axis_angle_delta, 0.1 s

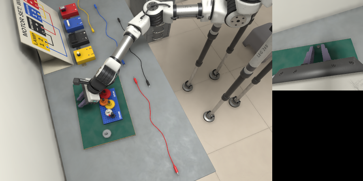R 1003 -48 843, 65 -10 -75, -15 -99 0, 25. Base. Camera 938 431 1756, -19 -40 -89, -89 46 -2

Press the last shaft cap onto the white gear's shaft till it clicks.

position: 0.5 -0.2 -0.2; rotation: -0.29 -0.90 -0.33 1.5
base: 0.0 0.0 0.0
